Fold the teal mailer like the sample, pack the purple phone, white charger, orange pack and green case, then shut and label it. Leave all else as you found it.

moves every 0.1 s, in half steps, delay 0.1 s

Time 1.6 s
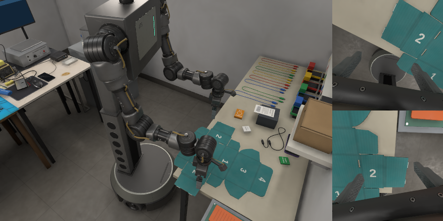C542 R534728385500600500467500406110e464680419 L566723489500600500466500406110e506679537

hold
B500500494
B500500480
R499500498 L499500498 B500500462
B500500448
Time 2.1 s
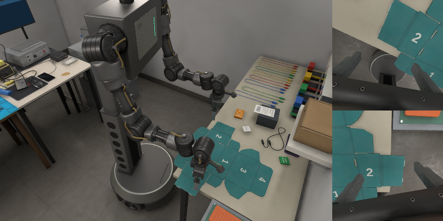C542 R529728381500600500463500407110e462680419 L565723485500600500463500407110e506679535

R495500496 B500500442
R496500498 B500500443
L500500500 B500500453
B500500469
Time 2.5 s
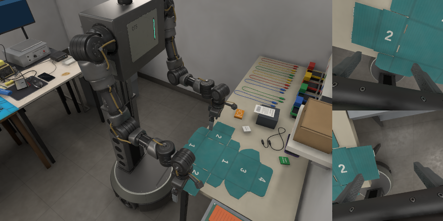C542 R508728368500600500448500415110e449680417 L561723464500600501448500415110e512679524

R503500503
R506500503 L502500504
hold
hold
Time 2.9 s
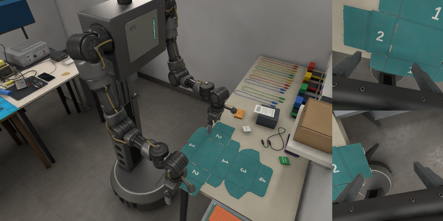C542 R504728366500600500445500416110e444680417 L560723460500600500445500417110e513679520

hold
R503500500499500499460 L504500498499500499460
R523504505494500492460 L525510496496500493460
R546508513490500485460 L554520493491500489460
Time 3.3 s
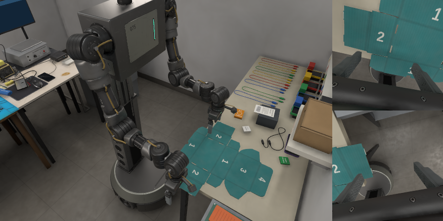C542 R505728366501600499445500416110e445680416 L561723460501600499445500417107e513679521

R570514525494500489460 L585532492493500488460
R589520531500500494460 L607540488493500488460
R604522532498500493460 L617544484491500486460
R610524532494500489460 L611540484490500485460
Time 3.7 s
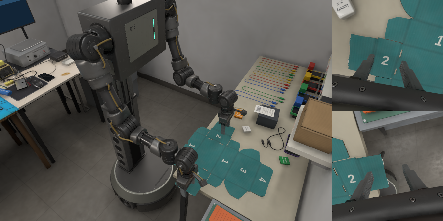C542 R521731372508600496445501416057e450678417 L580730457510599494445500417050e520677518

R603520531490502488460 L587530489491500486460
R590516530491502489465 L561520494493500490472
R569512523493500490500 L530508498
R547508514496500493500 L508502500
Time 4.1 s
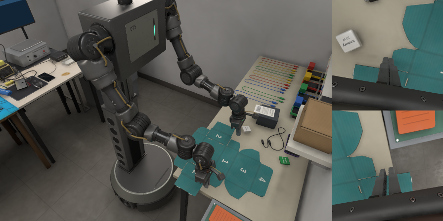C542 R542736378516598489444500417000e462673416 L597737455517598488445500417000e530672514

R523504508498500496500
hold
hold
R500498500 L499498501499500499500
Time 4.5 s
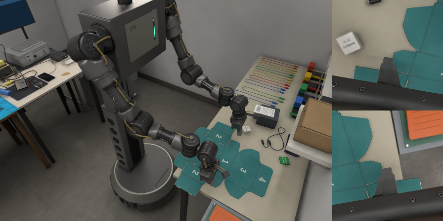C542 R546737379518598488444500417000e466672416 L597737455518598488445500417000e531671514

hold
hold
R500520500 L500520497
R500538503 L498538496
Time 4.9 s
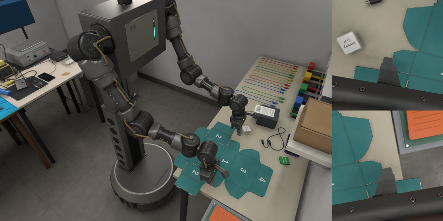C542 R547737379518598488445500417000e466671416 L597737455519597487445500417000e530672514

R500542503 L498542496
R501538501 L499538499
R501532501 L497532500
R500522503 L497522500
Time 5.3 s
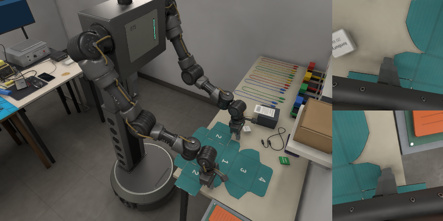C542 R547746380518598488445500417000e468670416 L597746455518598487445500417000e532670512

R499512501 L499510499
L500504500
R499506499500500500500
hold
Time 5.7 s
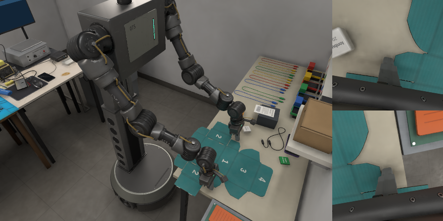C542 R547747380519597488445500417000e469669415 L596747454519597487445500417000e532670511

R499506501
R502504504 L497502494
R503500508 L494500492
R506500511 L494498489
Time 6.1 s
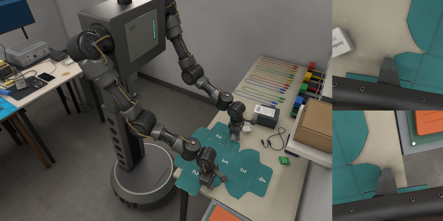C542 R547747380519597488444500417000e469670415 L596748454519597488445500417000e532670511

R506498508 L494498492
R504494507 L497494494
R504488507 L496488493
R506480508 L494478492
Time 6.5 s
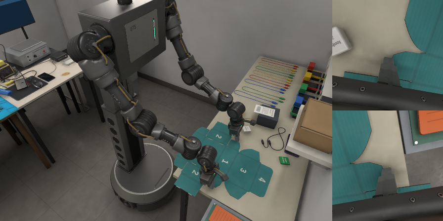C542 R548747381518598487444500417000e469670416 L596747453519597488445500416000e532670511

R506472511 L493472490
R509468514 L490470485
R509472514 L490472485
R499490499 L500490503
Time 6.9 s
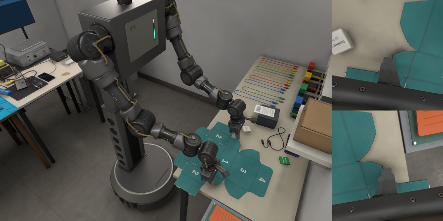C542 R548741383518597487444499417000e468671417 L595741452519597488445501417000e530671512

R487510482 L512512519
R487530479 L512532519
R494540492 L504540507
R503528506 L497526494
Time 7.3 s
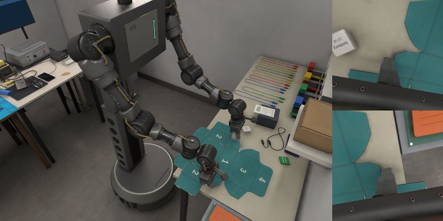C542 R547745380518598488444500417000e467671416 L596745454518598487445500417000e531671512

R509506514 L493504488
R510482515 L491484486
R509470514 L490472488
R510466518 L487464482
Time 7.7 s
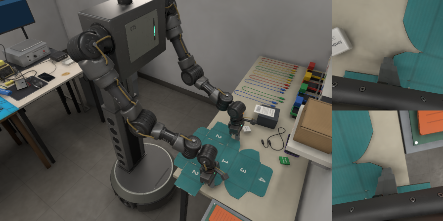C542 R548745382518598487444500417000e468670416 L595745453519597488445500417000e531670511

R513466524 L484466476
R521470530 L479470470
R525476537 L475476463
R530482544 L472484457
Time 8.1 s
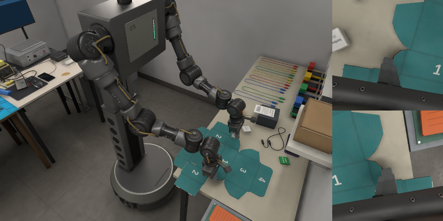C542 R551737386518597487444500417000e468670418 L592737448519597488445500417000e529671510

R531490543 L473490456
R530496541 L472496457500500500500
R525504540 L472504460
R521514536 L476514464
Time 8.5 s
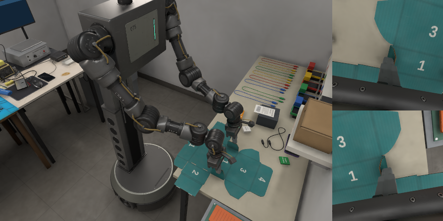C542 R557736396518597488444500417000e473669421 L586736439519598488445500417000e528669506

R522522535 L478520465
R521526528 L481526471
R515528522 L485528478
R510528515e518486498 L488528486
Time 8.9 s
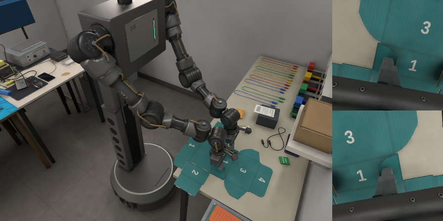C542 R562741402518598488445500417000e478665425 L582741432519597488445500417000e527666500

R506524511e514488494 L493524490
R503516506 L494516495
R500500500 L500502500
R493468490 L509468511
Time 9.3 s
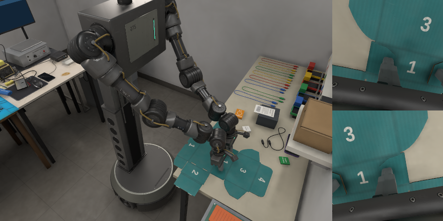C542 R563745404519597488445500417000e482662424 L580745430519597488445500417000e528664496

R481440479 L514438526
R451430473502500504500 L505430556503500503500
R420438474503500508500 L493440584506500505500
R393458482505500510500 L474458604506500508500
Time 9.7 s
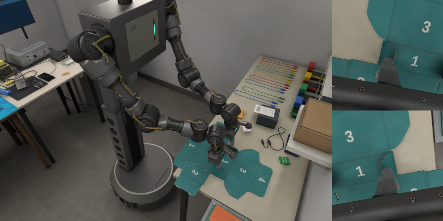C542 R556733400517598489445500417000e473668423 L582733438517598489445500417000e526669504

R380480497507502510500 L457480613507500510500
R374508511507500510500 L443508611507500510500
R379530521506500508500 L434530603507500510500
R381542525505500510500 L430542601507500510500
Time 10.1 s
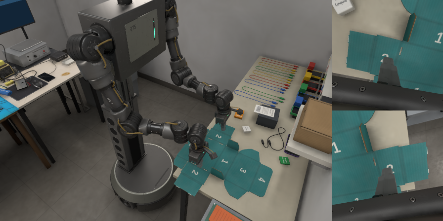C542 R531731400511599493445500417000e453678424 L572731461511599493444500417000e517679522

R385544526505500510500 L431544597506500508500
R405538523504500507500 L445538580504500507500
R428532518504500504500 L458532559503500506500
R459532508 L476532535
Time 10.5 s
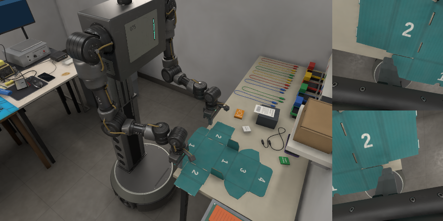C542 R508739406506600497444500417000e433683430 L558739480505600496445500417000e503683537

R483532503500500503500 L489532514501500501500
R496532502 L497532503
R500530500 L500532500
R500518500 L499518499
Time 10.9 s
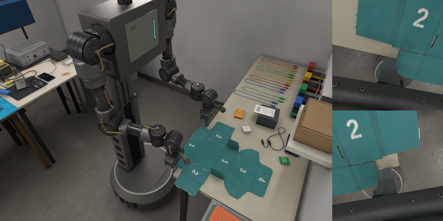C542 R504746406504600497445500417000e428684432 L556746483504600497444500417000e499684540

hold
L500500500
hold
R501500501 L500500497
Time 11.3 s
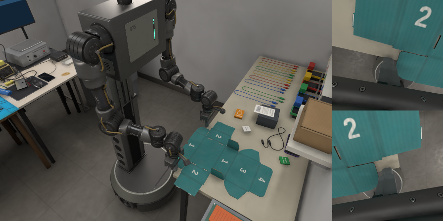C542 R504748407504600497445500417000e429684432 L556748484504600497444500417000e499684539

R509502508 L497500489
R515502514 L495500482
R513500512 L494500483
R507498510 L494500489
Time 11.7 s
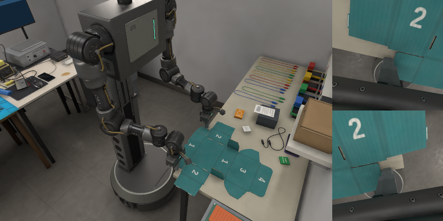C542 R506748408504600497444500417000e430684432 L555748481504600497444500417000e499684538

R503494506 L497496494
R503488506 L497490494
R504480507501500499500 L496480493
R506474511 L493472490
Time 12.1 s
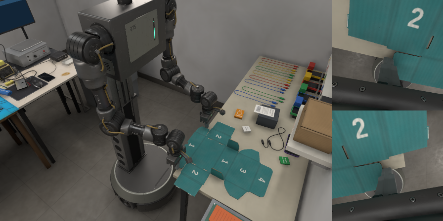C542 R507746409504600496444499417000e430684431 L555746480505600498445501417000e500684538

R509470514 L490468488
R509472514 L490472488
R499488499 L502490504
R488510481 L513512521
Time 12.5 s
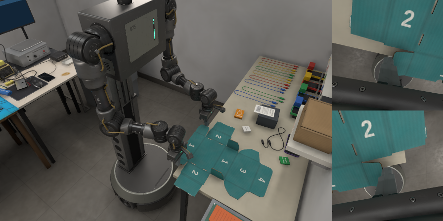C542 R508740410504600496444499417000e430684430 L554740479505600498444501417000e501684539

R488530481 L512532519
R494540495 L503540506
R502528507 L496526493
R509506514 L493504488
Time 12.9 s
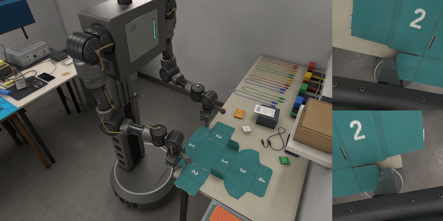C542 R506747408504600497444500417000e430684432 L555747482504600497444500417000e499684539

R510484512 L491484486
R509472511 L490472488
R510466518 L488466483
R516466524 L485466478
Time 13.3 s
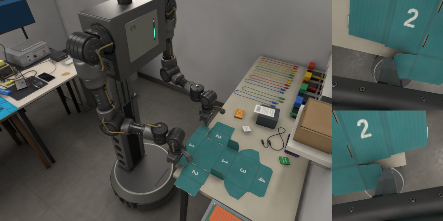C542 R507743410504600497444500417000e430684431 L554743479505600498444501417000e500684539

R521468530 L481470471
R525474537 L476474464
R530484541 L472482457
R530488541 L472488454
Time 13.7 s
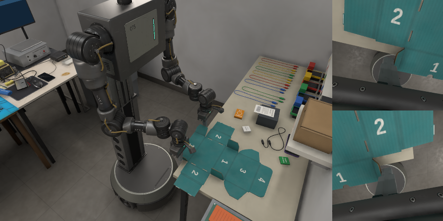C542 R512737417504600497444500417000e432683430 L550737473505600498444501417000e502684538

R528494540 L472496457
R525504540 L473504461
R524514539 L476514464
R522522535 L476522467
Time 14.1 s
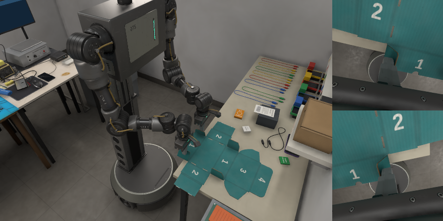C542 R518737425504600497444500417000e437683430 L544737464505600498444501417000e504683534

R519526526 L481526471
R515528522 L485528478
R510528515 L490528485
R506526511 L493526490
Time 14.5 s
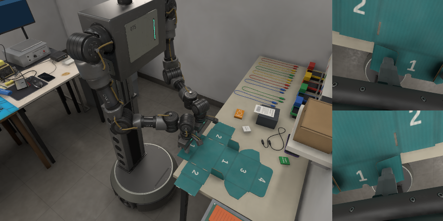C542 R521743431504600497444500417000e441682433 L540743458505600498444501417000e503683529

R503516506 L496516496
R500500500 L500502500
R494468489 L505472510
R489440476 L516444518
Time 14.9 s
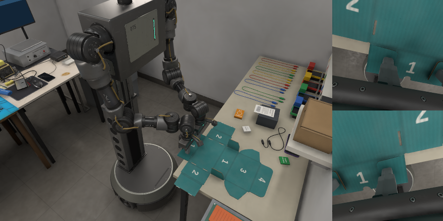C542 R522744431504600497444500417000e442682434 L540744458504600497444500417000e503682528

R500426456497500494500 L535430519497500497500
R519428436494500492500 L556430511496500493500
R551442422493502490500 L579446489497500492500
R578462423496500493500 L595468463497500494500
